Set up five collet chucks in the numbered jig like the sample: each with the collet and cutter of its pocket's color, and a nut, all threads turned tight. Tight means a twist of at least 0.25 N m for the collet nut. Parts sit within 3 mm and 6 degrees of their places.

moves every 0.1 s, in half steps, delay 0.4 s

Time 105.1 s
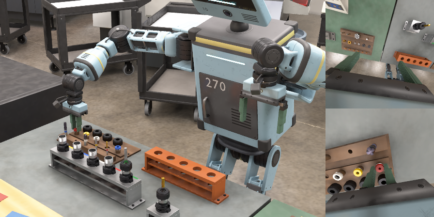C523 R404742755500600500424500566025e453655805 L568655581500600499425500566110e638625604

R501446496
R504422490
R511410473
R519414449
R529432426
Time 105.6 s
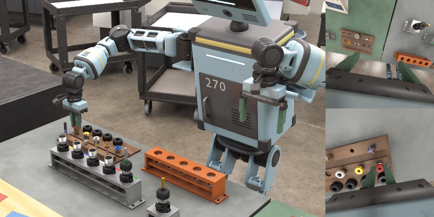C523 R404738755500600500425500566024e454654806 L568655580500600499425500566110e638625604

R536456409
R542474402
R542482400e470484440
R542484400
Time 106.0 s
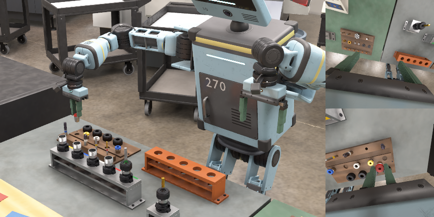C523 R408720747499600499425500566024e455652808 L568655581500600499425500566110e638625604

R542482400
R544484400
R542486400500500498500
R542486400
